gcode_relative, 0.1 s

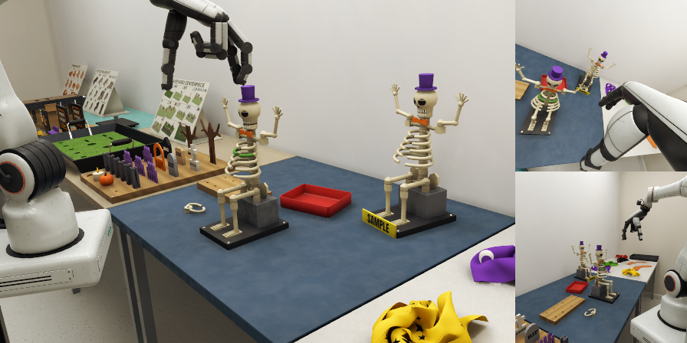R 460 -113 429, -1 -1 -100, 100 2 -1, 125, tips 21 -8 177, 33 137 180, 9 141 178, -14 57 94, -30 55 85. Camera 413 -1126 542, 13 94 -30, 98 -16 -7

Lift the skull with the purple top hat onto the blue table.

G91 G1 X11.0 Y20.2 Z0.0 A-0.1 B0.1 C2.7 S111.0
M100 (thumb) 0.1 3.7 -0.1
M100 (index) -0.2 -3.2 -0.5
M100 (middle) 0.0 -4.7 0.0
